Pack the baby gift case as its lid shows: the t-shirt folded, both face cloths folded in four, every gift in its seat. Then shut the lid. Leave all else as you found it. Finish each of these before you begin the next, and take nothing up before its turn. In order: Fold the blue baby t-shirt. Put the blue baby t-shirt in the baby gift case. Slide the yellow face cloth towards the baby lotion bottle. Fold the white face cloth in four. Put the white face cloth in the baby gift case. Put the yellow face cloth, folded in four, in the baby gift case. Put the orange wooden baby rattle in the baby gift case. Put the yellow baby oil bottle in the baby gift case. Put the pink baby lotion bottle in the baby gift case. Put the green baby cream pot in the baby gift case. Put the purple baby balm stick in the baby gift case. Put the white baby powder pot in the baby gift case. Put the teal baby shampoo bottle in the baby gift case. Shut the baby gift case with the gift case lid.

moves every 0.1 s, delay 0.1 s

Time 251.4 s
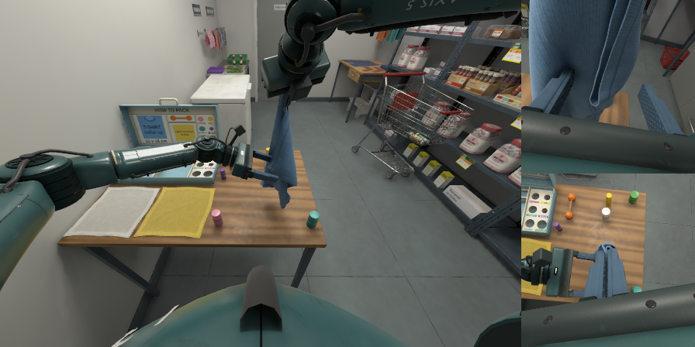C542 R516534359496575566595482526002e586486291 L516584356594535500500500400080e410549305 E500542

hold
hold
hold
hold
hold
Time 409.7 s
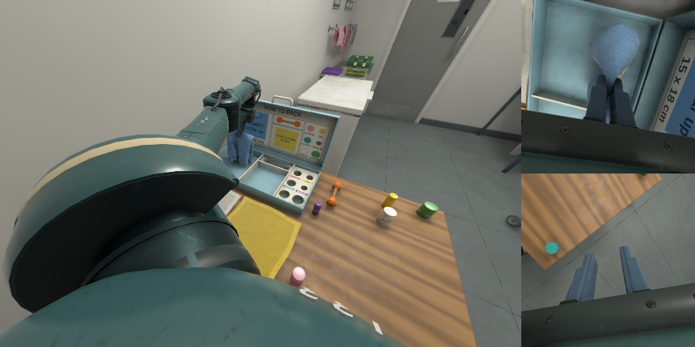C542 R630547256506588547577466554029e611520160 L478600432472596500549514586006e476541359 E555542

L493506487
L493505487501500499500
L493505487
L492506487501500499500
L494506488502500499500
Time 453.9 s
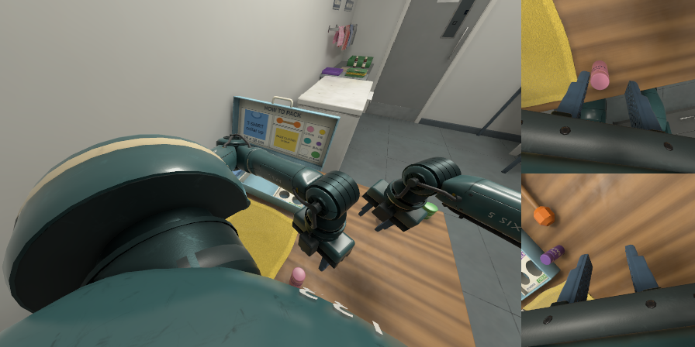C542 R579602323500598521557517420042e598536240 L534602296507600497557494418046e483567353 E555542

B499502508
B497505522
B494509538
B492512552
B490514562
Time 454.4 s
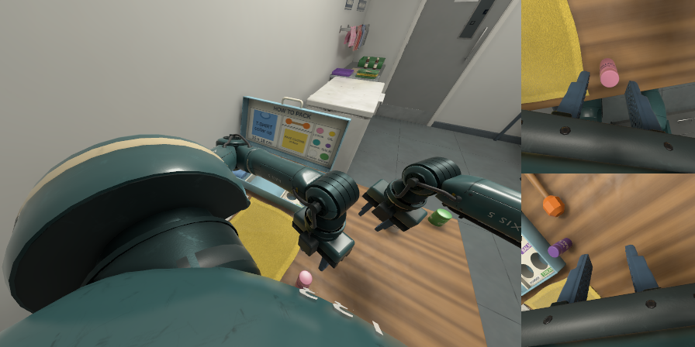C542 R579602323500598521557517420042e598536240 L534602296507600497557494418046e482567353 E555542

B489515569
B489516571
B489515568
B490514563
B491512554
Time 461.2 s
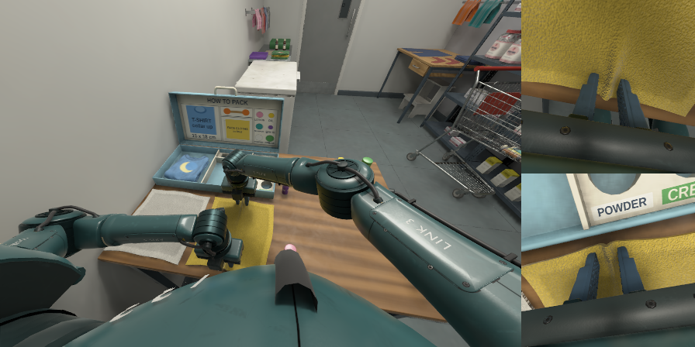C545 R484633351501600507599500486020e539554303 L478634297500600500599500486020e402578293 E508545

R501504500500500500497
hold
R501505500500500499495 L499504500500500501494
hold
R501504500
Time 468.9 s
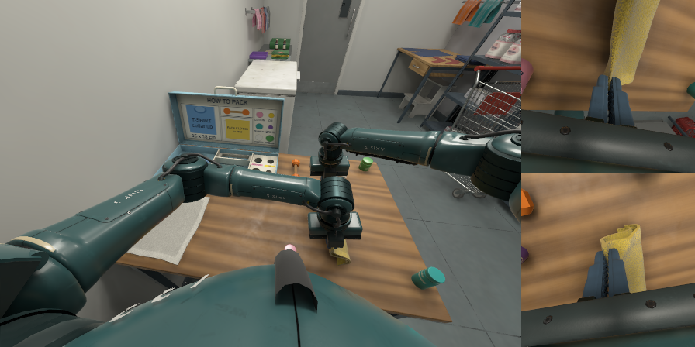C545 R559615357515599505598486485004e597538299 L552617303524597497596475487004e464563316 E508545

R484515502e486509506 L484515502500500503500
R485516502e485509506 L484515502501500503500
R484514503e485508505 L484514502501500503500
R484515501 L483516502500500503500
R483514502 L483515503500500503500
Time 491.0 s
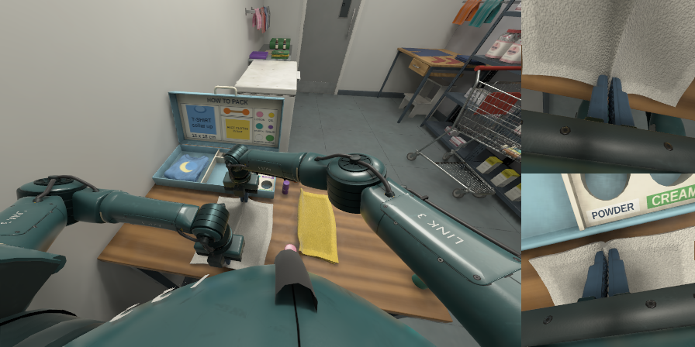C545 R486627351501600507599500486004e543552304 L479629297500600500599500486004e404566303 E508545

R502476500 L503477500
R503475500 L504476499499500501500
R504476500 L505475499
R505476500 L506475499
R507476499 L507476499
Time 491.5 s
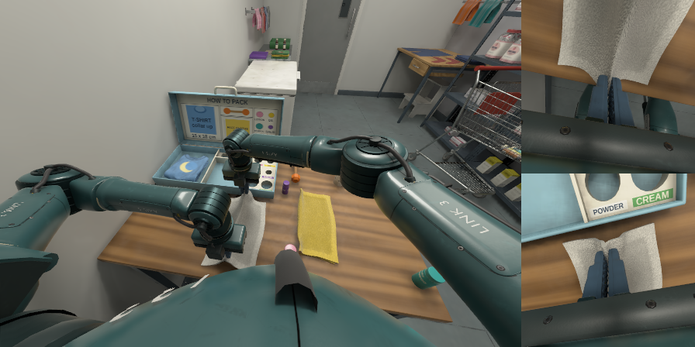C545 R488614351501600507599500486004e548545306 L481616297499600499599500486004e406561306 E508545

R510478499 L511479499e513489512
R514481499 L514481498e517492513
R517484498 L517484498500499500500
R519487497 L519488497
R522491496 L522492497
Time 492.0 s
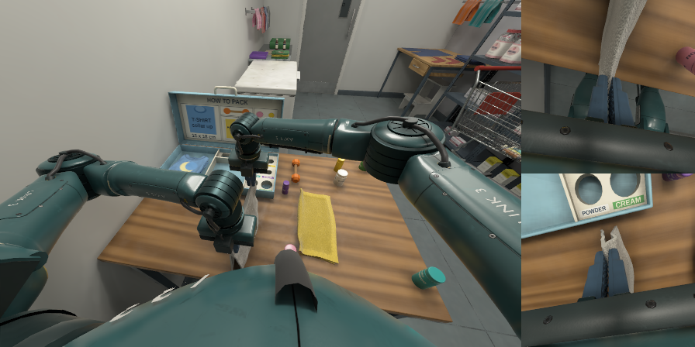C545 R495604350501600507599500486004e557538308 L488605296499600499599501486004e413558312 E508545

R524495497 L524495497
R525498497 L525498496
R525500496 L525500496
R523501496 L523501497
R520502497 L520501497
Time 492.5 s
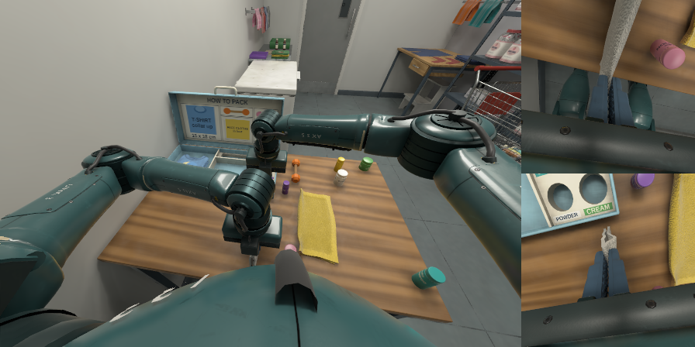C545 R508602348501600507599500486004e570535307 L501604294499600499599501486004e428559317 E508545

R516502498 L516501498
R512501498 L512502498
R508501499 L509502499
R506501499 L506501499
hold
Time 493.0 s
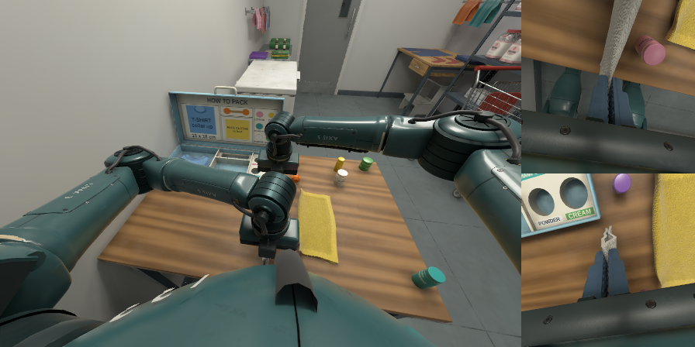C545 R515603347501600507599500486004e578535306 L508604293499600499599501486004e437560319 E508545

hold
L500500500
hold
hold
hold
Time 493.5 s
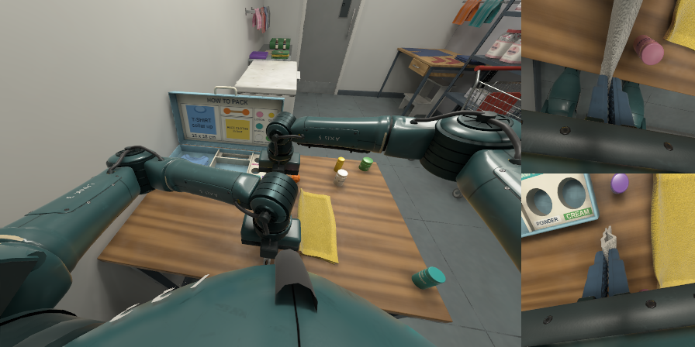C545 R515603347501600507599500486004e578535306 L508604293499600499599500487004e438560319 E508545

hold
hold
hold
hold
hold
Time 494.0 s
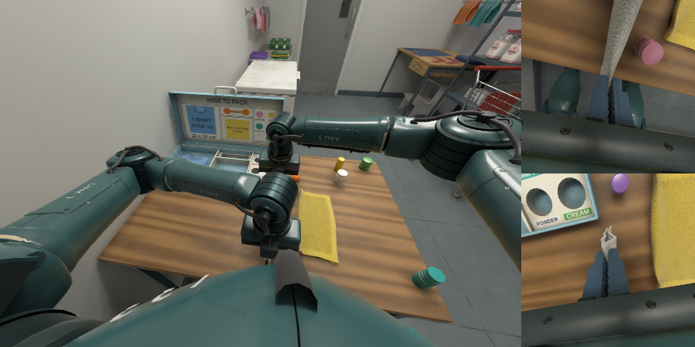C545 R515603347501600507599500486004e578535306 L508604293499600499599500486004e438560319 E508545

hold
R500502500 L500501500
R500503500 L500503500
R499505501 L499506500
R497507501 L498507500501501500500
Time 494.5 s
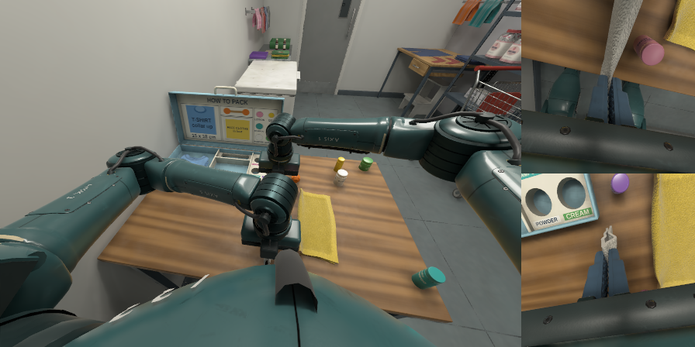C545 R515603347501600507599500486004e578535306 L508605293499600499599500486004e438560319 E508545

R495510500 L496509500
R494511500 L493510500
R492511501 L491511501500500499500
R489511502 L489512502
R487512502 L488512502
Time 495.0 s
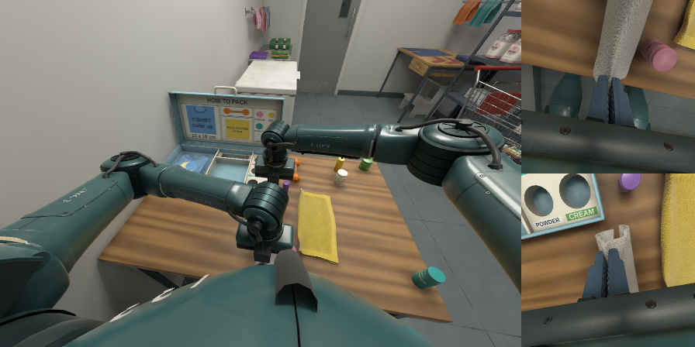C545 R512609348501600507599500486004e575538306 L505610293500600500599500486004e434562317 E508545

R487512502 L487512502
R488512502 L487512502
R487512502 L487512501
R487513502 L487512502
R487512502 L487512502
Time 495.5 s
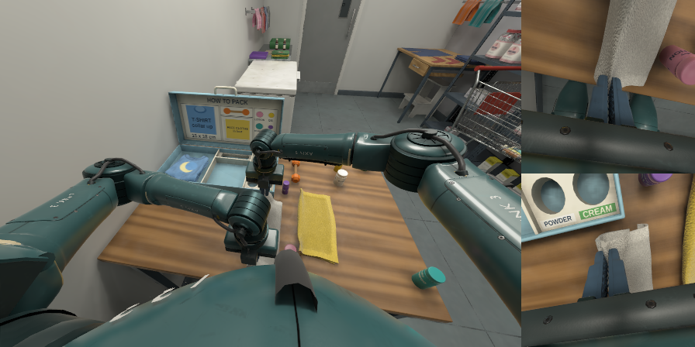C545 R505615349501600507599500486004e567542307 L498617294500600500599500486004e426564315 E508545

R487513502 L486513502
R487512502 L487512501
R487512502 L487512502
R487512502 L487512502
R488512502 L487512502
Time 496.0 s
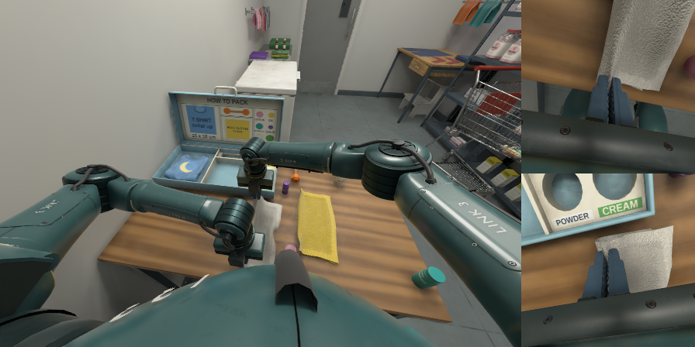C545 R498622350501600507599500485004e559547307 L491624296500600500599500486004e418566311 E508545

R488511501 L488511501
R488509501 L488510501
R489508502 L489508501
R491507502 L490507502
R491506501 L491506502e492496497
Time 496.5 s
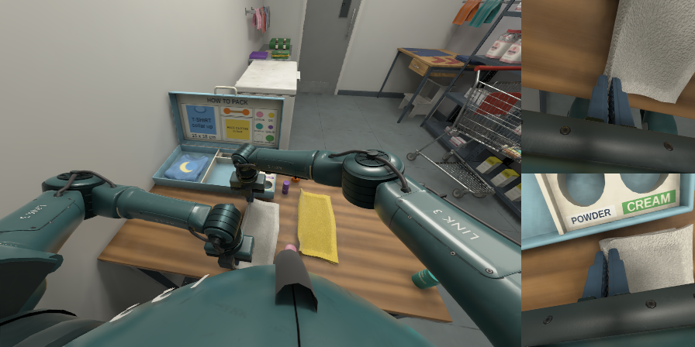C545 R491627351501600507599500486004e550551305 L485629296500600500599500486004e411566307 E508545

R492505501 L492505501
R494504501 L494504501
R496503501 L496503500
R498502501 L497501500
R499501500 L499500500
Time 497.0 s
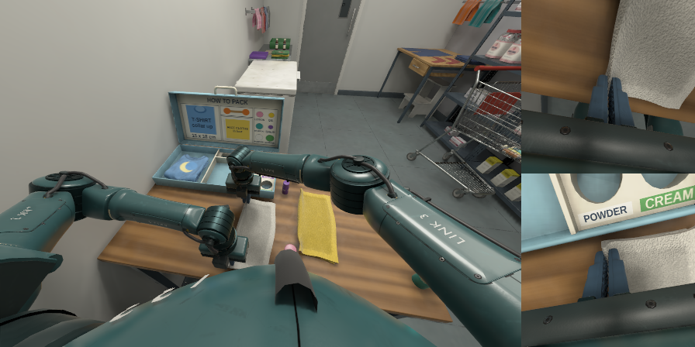C545 R488630351501600507599500485004e545553304 L481631297500600500599500486004e407565305 E508545

hold
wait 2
B501499505
B504498519
B507496537
B510495552
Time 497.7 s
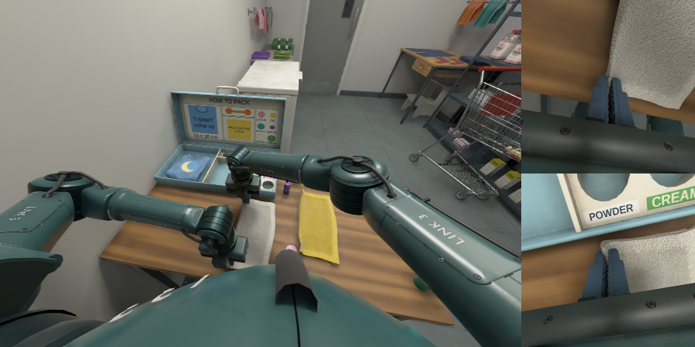C545 R488630351501600507599500485004e545553304 L481631297500600500599500486004e407565305 E508545

B511494559
B511494557
R500500500500499500500 B509495546
B506496530
hold
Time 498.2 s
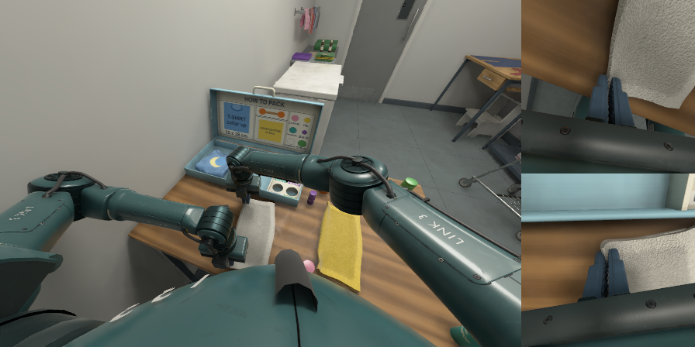C545 R488630351501600507599500485004e545553304 L481631297500600500599500485004e407565305 E508545

hold
hold
hold
hold
hold
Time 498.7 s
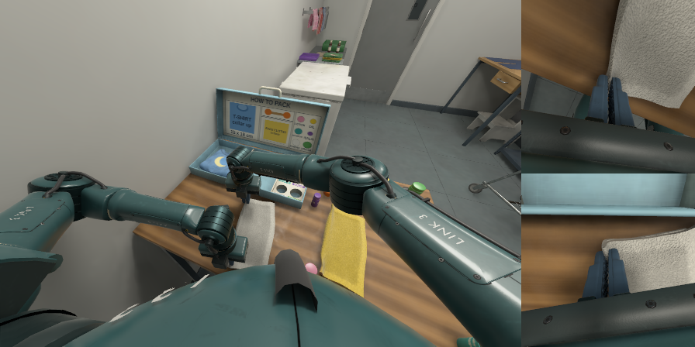C545 R488630351501600507599500486004e545553304 L481631297500600500599500485004e407565305 E508545

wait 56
R500500500500500500510 L500500500500500500510
R500500500500500500504 L500500500500500500504
R499500500500500501506 L499500500500500501506
hold
R499500500500500501504 L499500500500500501507
R498500500 L498500500500500501500
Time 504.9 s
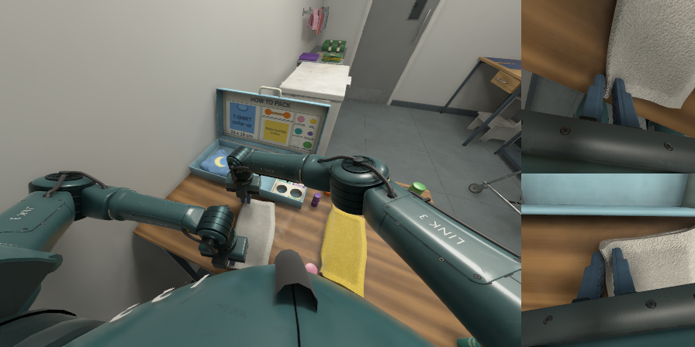C545 R488630351500600507599501486012e545553304 L481631297500600500599501485012e407565305 E508545

R497500500500500502500 L497500501500500502500
R495498501501500503500 L495498501501500503500
R494496501501500503503 L494496501501500504504
R495492501500500503500 L495492500501500504500
R497488501500500503500 L496487500500500503500
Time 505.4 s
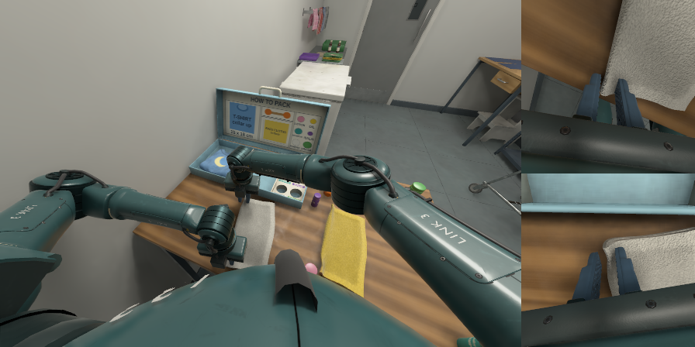C545 R485629351496600508599505486019e546553304 L479630297495600501599505485020e407564306 E508545

R502483501501498502500 L499483501500498502500
R505481499501496502504 L501482501500496501503
R509484498502494502500 L503484500500493500500
R512488498503491502500 L503487501499491499500
R514491498503488502500 L502492501499488499500
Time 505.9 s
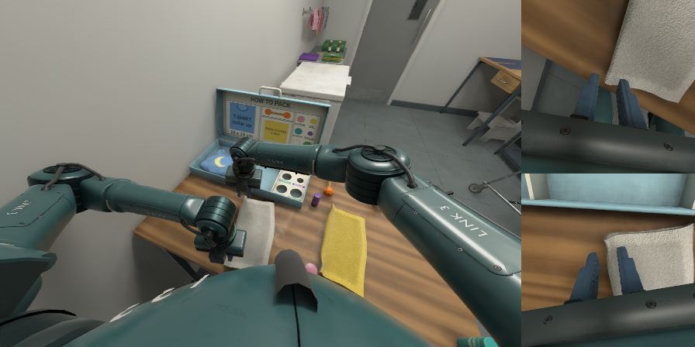C545 R487621351492599509599509491023e553549306 L479622298492600501599508491023e408562308 E508545

R515494497503485502503 L502495502500485498503
R516496496504484502500 L502496502499483498500
R516496497504484502500 L502495502499483498500
R516496497504485502500 L501496502499484498500
R516496497504485502503 L501496501499484498503
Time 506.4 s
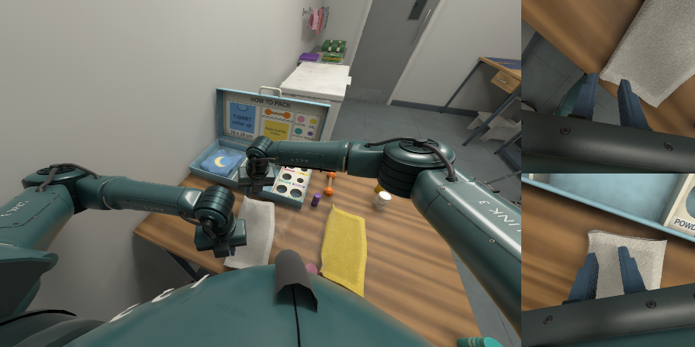C545 R495617350485598513598512518026e567546307 L480619298495600498598505518026e407562307 E508545

R516496496504484502500 L502496502500484498500
R515496495504484502500 L502497503500484499500e498498500
R514497493504484503500 L502497505499484499500
R513497492504484502500 L502497506499484498503
R512498491504485502500 L503498507499484498500
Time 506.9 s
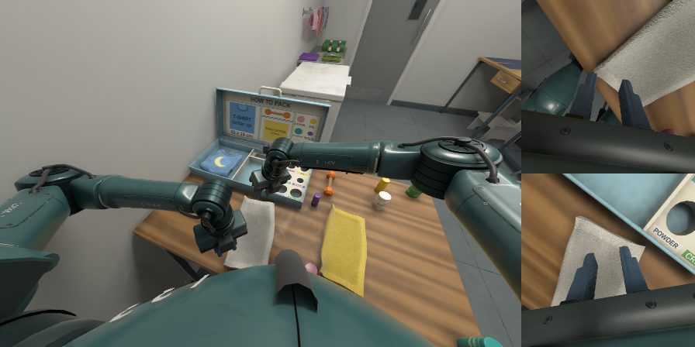C545 R503615347477596516587514547029e581545304 L481617300499600496588503546029e405562306 E508545

R511499489504485502504 L503499508500484498500
R511499488504484502500 L503499509500484498500
R511499488504484502500 L503499509499484498500
R510499488504484502500 L503499509499484498500
R510499488504485502503 L502500509499484499504
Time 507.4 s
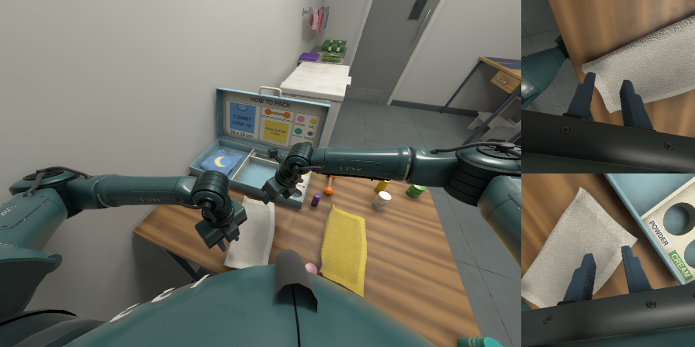C545 R509614341468594516569511571033e592544300 L482616304505600495571500571032e404563305 E508545

R510499488504485502500 L502500510499484499500
R511499488504484502500 L503499510500484498500
R508500487504485502500 L503499510500484498500
R505500486504485502500 L503500512500485498500
R500502484503486502500 L504502513499486498500
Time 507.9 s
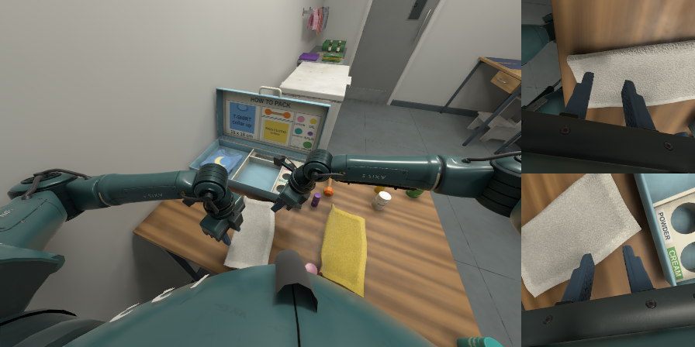C545 R515613335461591513546507589036e602545295 L484615310509600496546500589036e404564304 E508545

R496503482503487502503 L504503515499487499503
R491504480503489502500 L504504517500488499500
R488504480503490501500 L504505518500489499500
R487504482502490501500e497502502 L504505517500491499500
R489504485502492501500e496500502 L504504514500493499500e503499503
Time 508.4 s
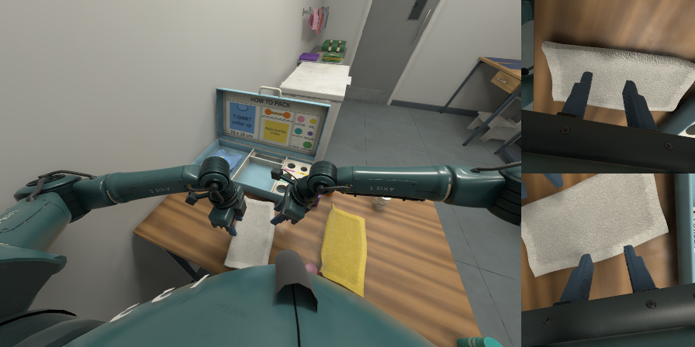C545 R512615325456589509524502597039e604547293 L486617318512599497524500597039e405565304 E508545

R493503489501495501500 L503503510500494499500
R495502493501496501500 L501501507500496499500
R498501497
L500500501
hold
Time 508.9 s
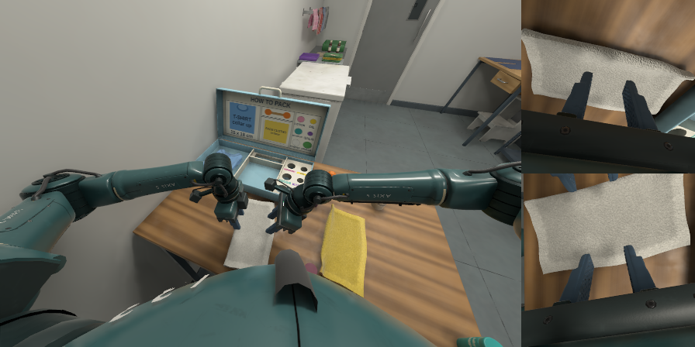C545 R508617320453588507514500599039e603548294 L487619323514599498515500599039e406565305 E508545

hold
R499502500500500499500 L500502500
R499504500500500498500 L500504500
R498507500499500497500 L499508500500500501500
R497510500499500496500 L499511500
R497513500499500495500 L499513500500500501500
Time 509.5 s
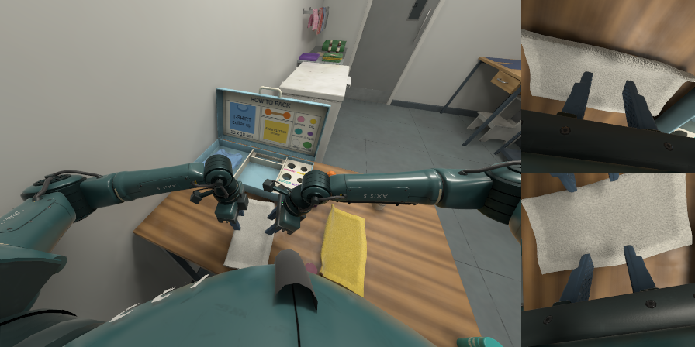C545 R508618320456589506514500599039e601548295 L487620323513599498515500599039e406566305 E508545

R497514500499500495500 L499515499
R497514500500501496500 L500514499
R498513500500501497500 L500513500501500501500
R499512499 L500512500
R500510499 L500510500
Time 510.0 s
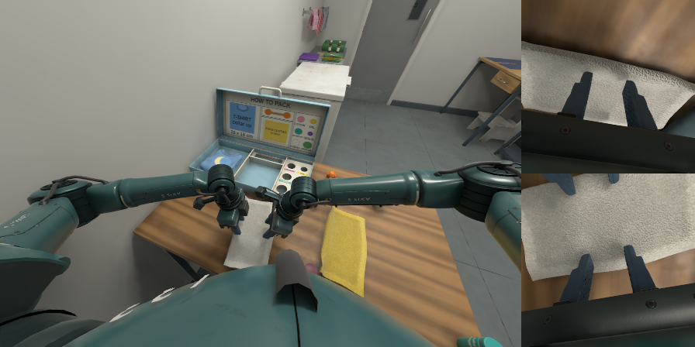C545 R507625320463593506515500599039e596551297 L487628323512599498515500599039e407569303 E508545

R500508500 L500508500
R500507500 L500507500
R500505500 L499505500
R500503500 L499503500
hold
